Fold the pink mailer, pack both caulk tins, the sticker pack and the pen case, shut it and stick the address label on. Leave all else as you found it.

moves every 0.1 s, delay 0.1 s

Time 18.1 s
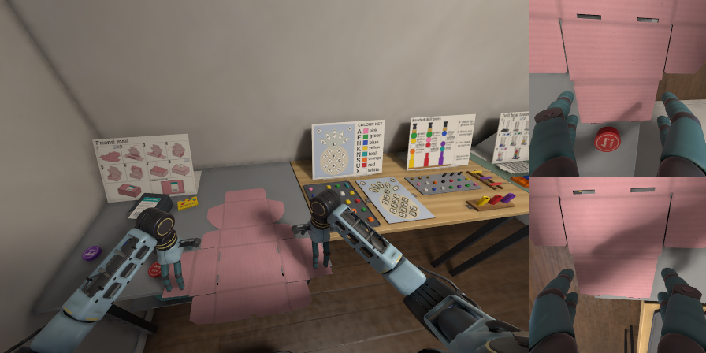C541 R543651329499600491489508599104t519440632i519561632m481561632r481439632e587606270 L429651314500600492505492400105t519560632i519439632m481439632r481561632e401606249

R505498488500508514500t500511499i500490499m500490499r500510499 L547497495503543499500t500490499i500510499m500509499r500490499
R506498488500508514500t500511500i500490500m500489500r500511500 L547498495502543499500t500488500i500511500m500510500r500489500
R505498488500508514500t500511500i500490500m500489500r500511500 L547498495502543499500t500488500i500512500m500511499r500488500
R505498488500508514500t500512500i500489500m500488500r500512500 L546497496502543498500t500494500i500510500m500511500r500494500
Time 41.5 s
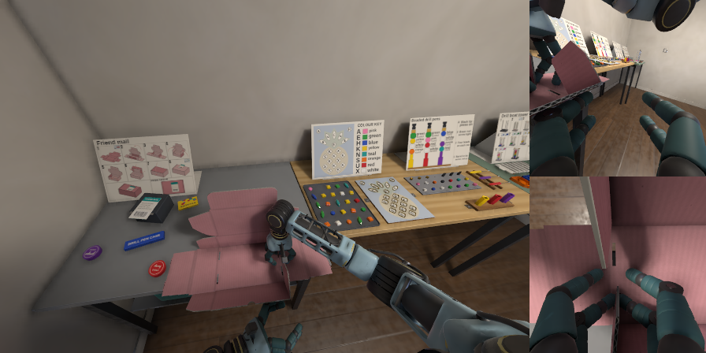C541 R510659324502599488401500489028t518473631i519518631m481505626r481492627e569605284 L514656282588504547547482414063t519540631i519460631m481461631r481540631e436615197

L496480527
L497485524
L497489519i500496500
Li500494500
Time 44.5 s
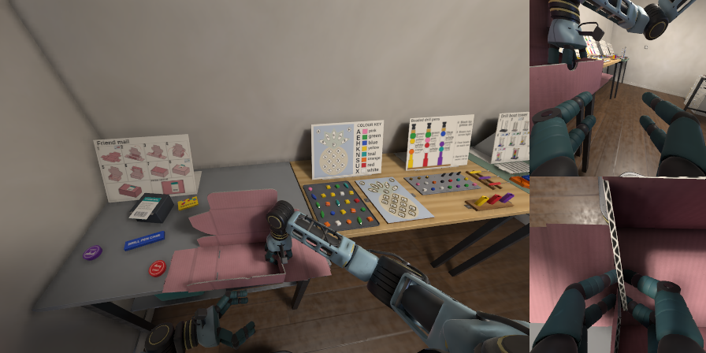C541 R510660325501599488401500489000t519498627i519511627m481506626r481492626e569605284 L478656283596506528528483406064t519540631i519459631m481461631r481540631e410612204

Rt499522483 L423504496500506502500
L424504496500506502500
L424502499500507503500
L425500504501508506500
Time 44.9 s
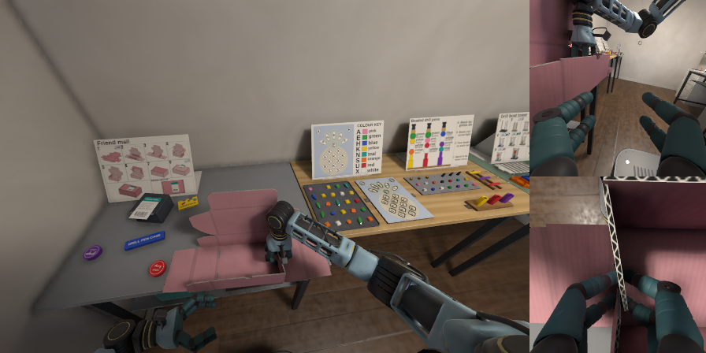C541 R510660325502599489401500489000t517499626i519512628m481506626r481492626e569605284 L452657281597509521522483404064t519540631i519460631m481461631r481540631e400608209

L433495518504509511500
L445488537509510517500
L461485554510510520500
L475488565508508519500
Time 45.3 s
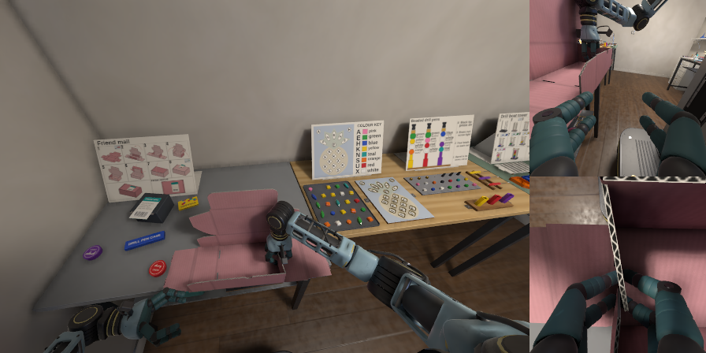C541 R511660325502599489401500489000t517499626i519512628m481506626r481492626e569605284 L431655288597521512513492401064t519540631i519460631m481461631r481540631e393604221

L486493569504504515500
L492498571502502512500
L495501572500500510500
L496502572500499509500
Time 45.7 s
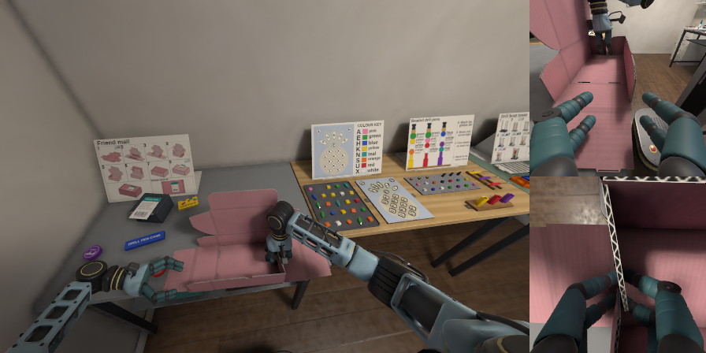C541 R511660325502599489401500489000t517499626i519512628m481506626r481492626e569605284 L425653311593536507508500400064t519540631i519460631m481461631r481540631e394604243

L504502565499499508500
L517502553499499508500
L531503534499500507500
L542504512500499506500e505509492
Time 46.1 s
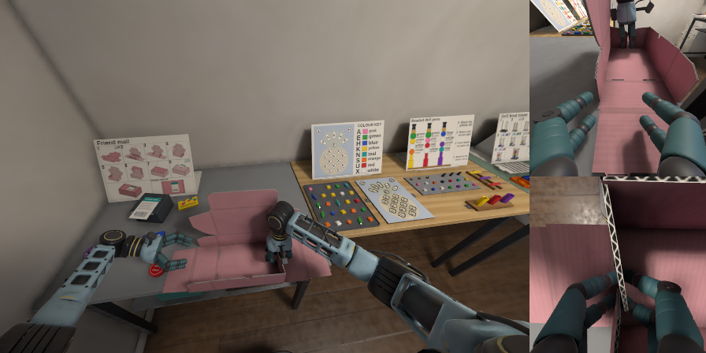C541 R511660324502599489401500489000t517499626i519512628m481506625r481492626e569605284 L428653331590544507508500400064t519540631i519460631m481461631r481540631e402600261

L540503490500499507500
L528502471500499509500
L520501462502499512500
L522500461505499517500
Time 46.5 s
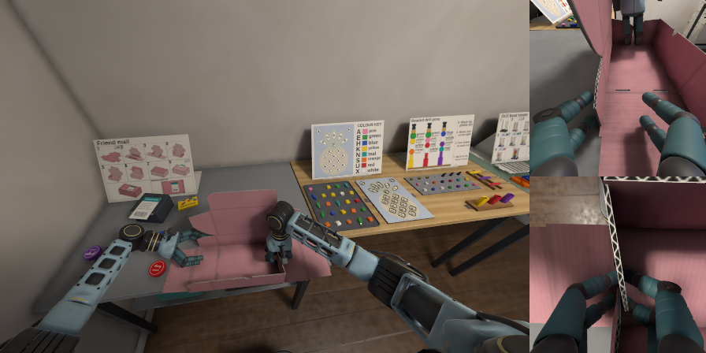C541 R510660325502599488401500489000t517499626i519512628m481506625r481492626e569605284 L439654328585553508509501400064t519540631i519460631m481460631r481540631e397604248

L532499469510499520500
L541498480514499522500
L545497494517498521500i500503501
L545496508517497520500i500505501
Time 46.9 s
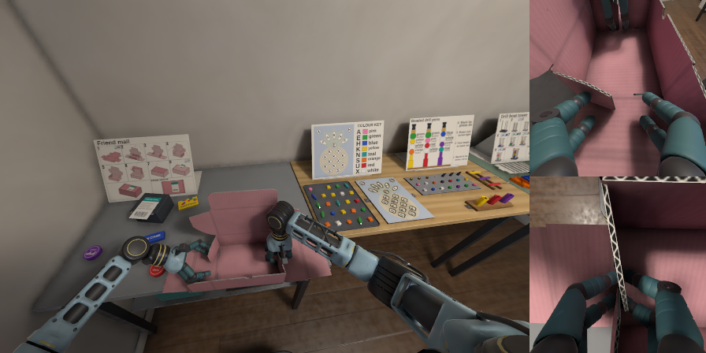C541 R511660325502599489401500489000t517499626i519512628m481506625r481492626e569605284 L448655319571569516509513401067t519540631i519457631m481460631r481540631e393604237

L542497518515497519500i500506501
L532498525513496518500i500504500
L521499523509496513500
Li500500501
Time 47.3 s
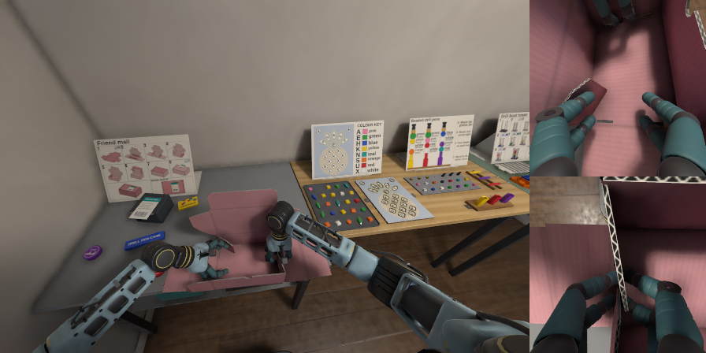C541 R510660325502599489401500489000t517499626i519512628m481506625r481492626e569605284 L462654324551579533508534406061t519540631i519463631m481460631r481539631e397607240

L498501500499500499500i500498500
L484501483492503489500i500497500
L473501475484505481500
L465501478478504477500i500497500
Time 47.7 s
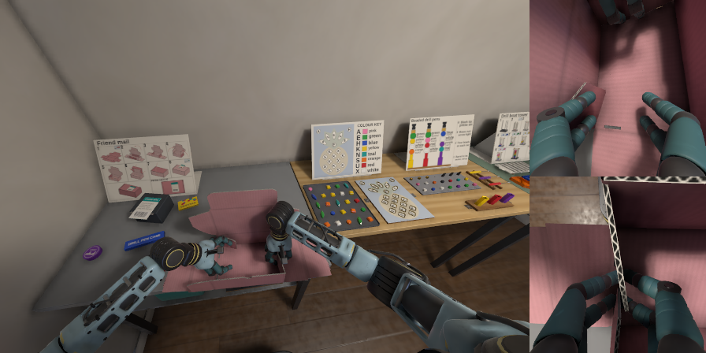C541 R510660325501599489401500489000t517499626i519512628m481506625r481492626e569605284 L460654322553579531508531405061t519540631i519462631m481461631r481540631e394605238

L457501484477504476500i500497500
L446501487481503476500i500498500
L436501484487502476500i500499500
L430501479494501477500
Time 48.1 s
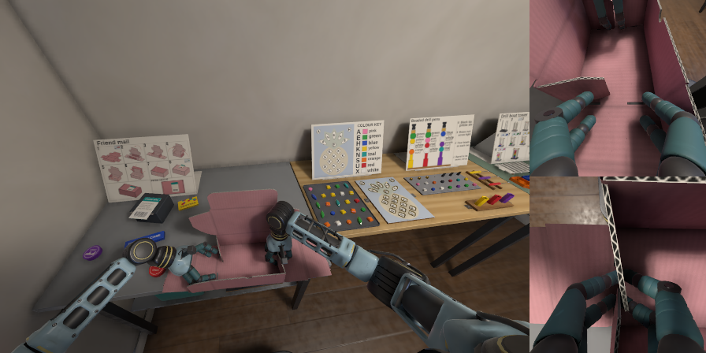C541 R510660325501599488401500489000t517499626i519512628m481506625r481492626e569605284 L445654315574567510509505401064t519540631i519460631m481461631r481540631e390602236

L441502468499501480500
L465502452501500486500
L488502438501500492500
L502501430500501495500
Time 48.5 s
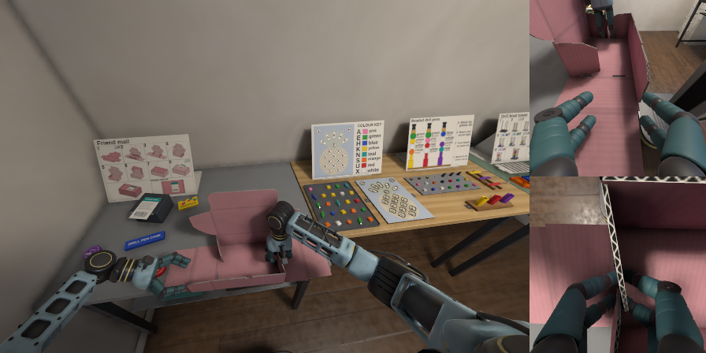C541 R511660325502599488401500489000t517499626i519512628m481506625r481492626e570605284 L428654303586550508509500400064t519540631i519460631m481461631r481540631e386599225

L512500435500501496500
L523500449
L534501472
L543501498499501501500
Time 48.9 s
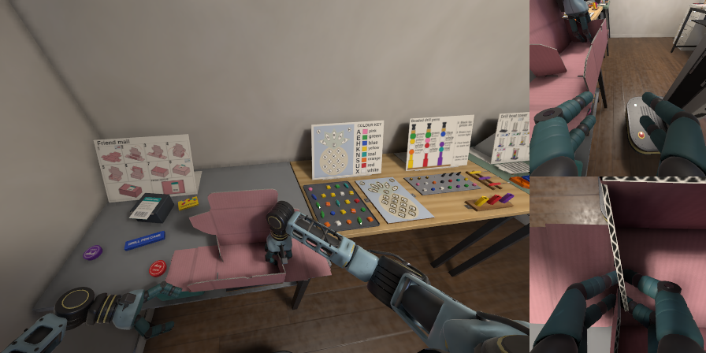C541 R511660325502599489401500489000t517499626i519512628m481506625r481492626e569605284 L432654283588547508509501400064t519540631i519460631m481461631r481540631e384593210

L538501522499501504500
L523500538499500508500
L513499545498500513500
L515499544498500518500
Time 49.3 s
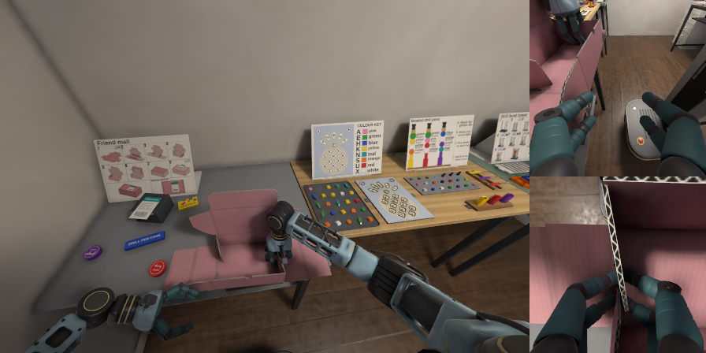C541 R510660325502599489401500489000t517499626i519512628m481506625r481492626e569605284 L443655289585552507508500400064t519540631i519460631m481461631r481540631e386597217

L525498538498500521500
L536498528498499522500
L543497514498499522500i500496500
L546497499498500522500
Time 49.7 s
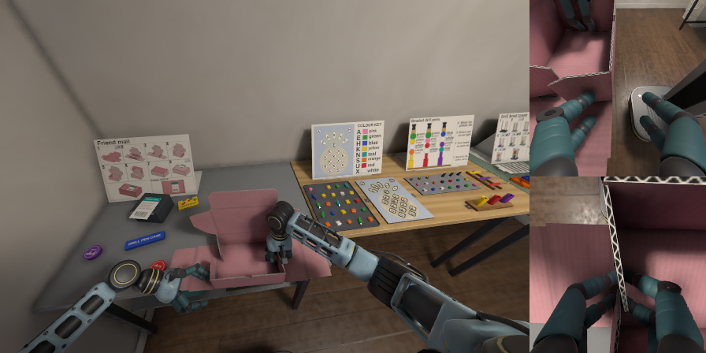C541 R511660325502599489401500489000t517499626i519512628m481506625r481492626e569605284 L452655300570571505508499400062t519540631i519461631m481461631r481540631e388600229

L540498488499500520500i500498500
L531499482499500517500
L520499483499499511500
hold
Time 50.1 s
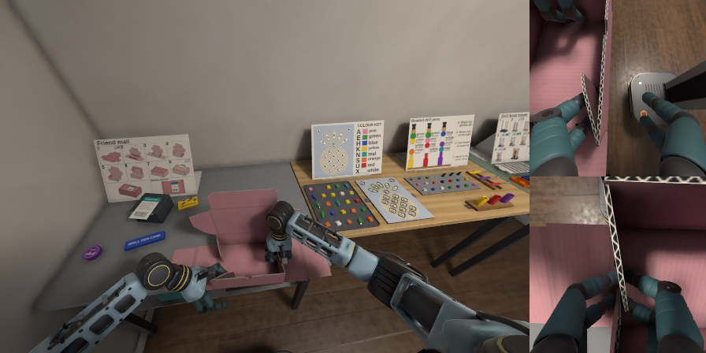C541 R510660325502599489401500489000t517499626i519512628m481506625r481492626e569605284 L464654296554584504508500400065t519540631i519458631m481461631r481540631e390603232

L504500496500500502500i500502500
hold
Li500505500
Li500506500
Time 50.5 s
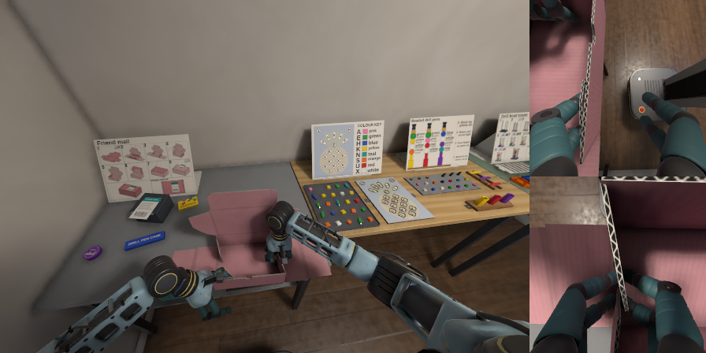C541 R510660325502599488401500489000t517499626i519512628m481506625r481492626e569605284 L466654294550587505509501400068t519540631i519456631m481459631r481540631e391603232

Li500507500
Li500507500
Li500508500m500502501
R501510499
R501508499 Li500509500
R501506500 L502501499499500500500i500509500
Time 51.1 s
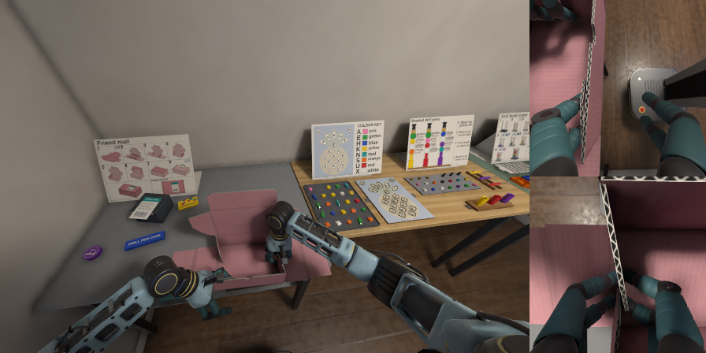C541 R510660324501599488401500489000t517499626i519512628m481506626r481492626e569605284 L466654294550587505509501400066t519540631i519457631m481460631r481540631e391603232

R501505500 L503500497499499500500i500509500
L504500496m500500499
L504500495500498500500
L504501496
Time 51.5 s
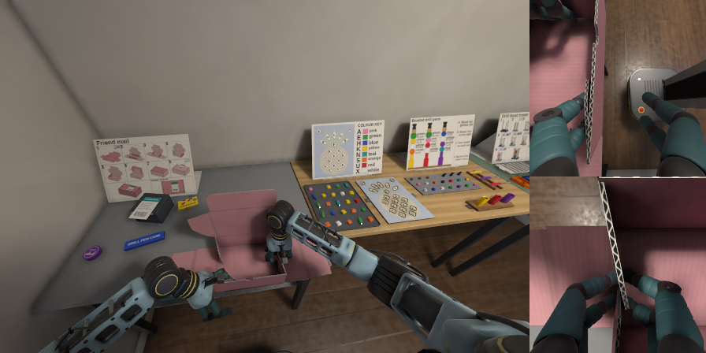C541 R511660324502599487401500489000t517499626i519512628m481506626r481493626e569605284 L467654293549587505510500401063t519540631i519460631m481461631r481540631e391603231

L503501496500498500500m500499500
L504501495500498499500
hold
R501507499 L503501496
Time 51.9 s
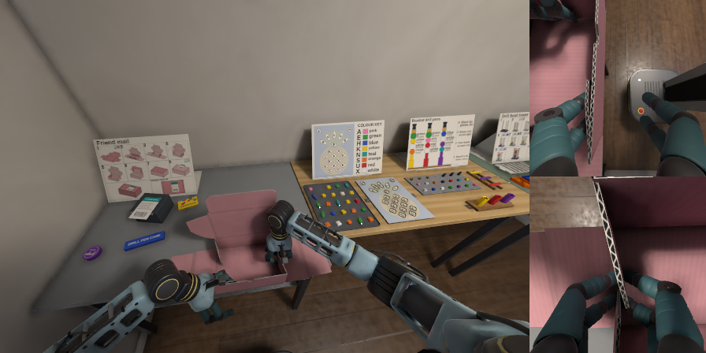C541 R511660324502599487401500488000t517499626i519512628m481507626r481493626e569605284 L468654291549587507513500401063t519540631i519461631m481460631r481540631e391603229

R501509499 L502501498499500500500
R501511499
R501513499 L501501500
hold
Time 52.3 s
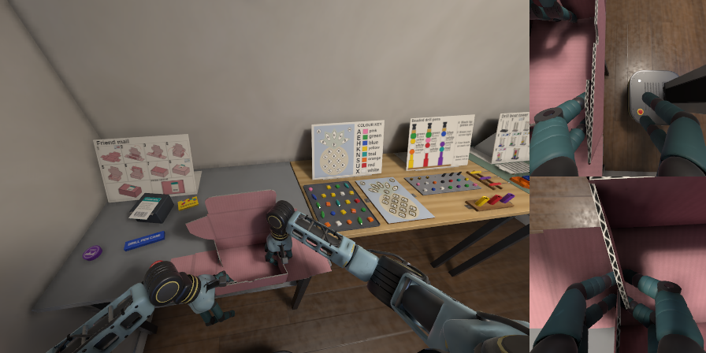C541 R511660324501599488401500488000t517499626i519512628m481507626r481493626e569605284 L468654291549587507514500401063t519540631i519460631m481460631r481540631e391604230

hold
hold
L487501510501500492500t500503500i500503500m500497500r500503500
L472500517502499485500i500502500
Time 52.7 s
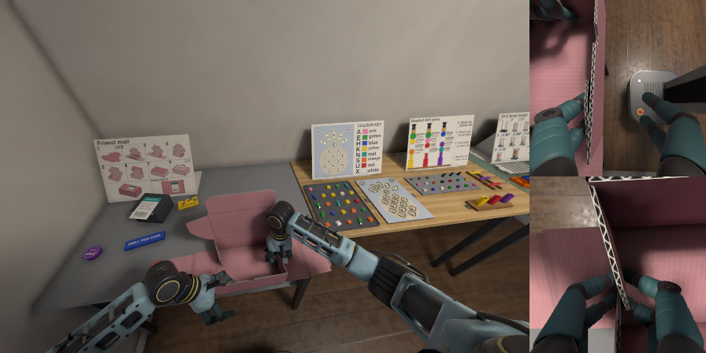C541 R510660324501599488401500488000t517499626i519512628m481507626r481494626e569605284 L468654292550587507514500401063t519540631i519460631m481460631r481540631e391603230

L454500514503498478500i500501500
L445499502503495474500i500499500
L443496488503489472500i500496500
L446493479502483471500
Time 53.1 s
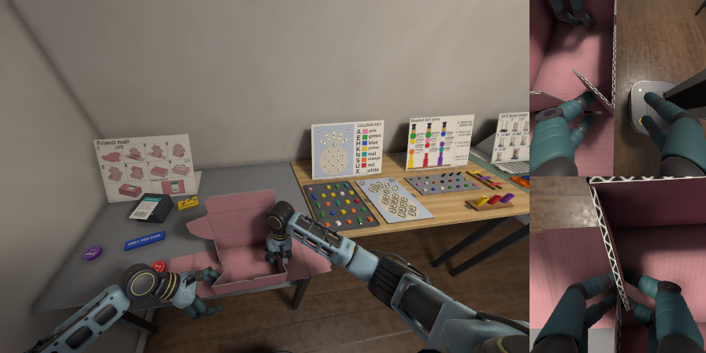C541 R511660325501599488401500488000t517499626i519512628m481507626r481494626e570605284 L454654294570571510517498401065t519542631i519462631m481457631r481542631e382594221

L452494475500479471500i500496500e498479448
R501512500499500499500 L457499473499478471500
R501511499503500500500 L465512472498477471500
R501510499509500501500 L473527472498477471500
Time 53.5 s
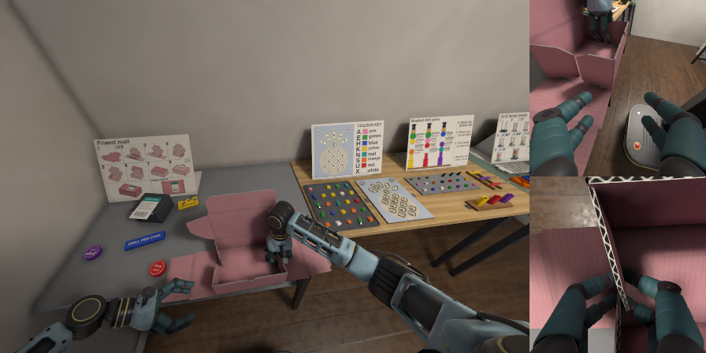C541 R511660325501599489401500488000t517499626i519512628m481507626r481494626e570605284 L438651286585544528537488408069t519543631i519458631m481457631r481543631e384589204

R501508499513500502500 L482543474498477470500
R501506499515500502500 L490551481499478472500
R500505499516500503500 L494543502499484479500
R500504499515500503500 L496527523499490488500
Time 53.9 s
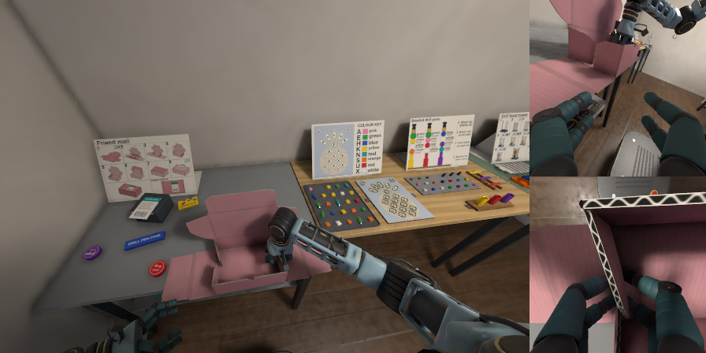C541 R511660324499600505401500488000t517499626i519512627m481507627r481493627e575606280 L431664279585516550553471420069t519543631i519457631m481457631r481543631e400603200

R500504500511500502500 L496500529
R500505500 L497478522501499500500
L497463512508505505500e483485493
L498460506516510510500
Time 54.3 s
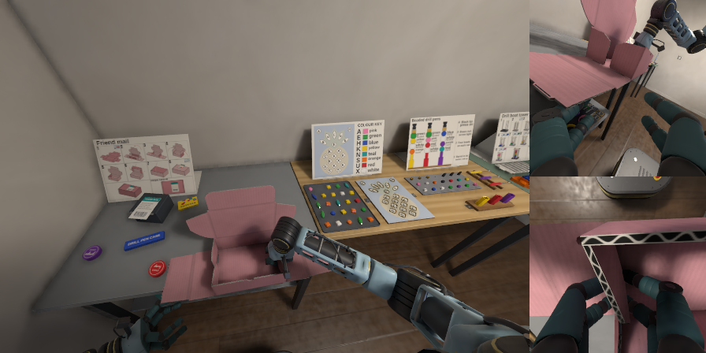C541 R510660324497599515401498487000t517500626i519512627m481507627r481493627e578607277 L430663286583511555555467423069t519543631i519457631m481457631r481543631e399605203

L499467507523513514500
L500477509528513515500
L501486512531512516500
L501490514532511515500
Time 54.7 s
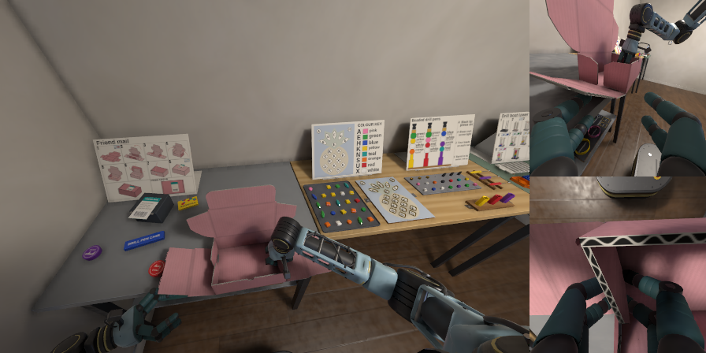C541 R510659324497599515401499488000t517500626i519512627m481507627r481493627e578607277 L429653289589511545546498411069t519543631i519457631m481457631r481543631e396603204

L502492516532511515500
L502493518532511514500
L503493519532511514500e500507523
L503493519532511514500
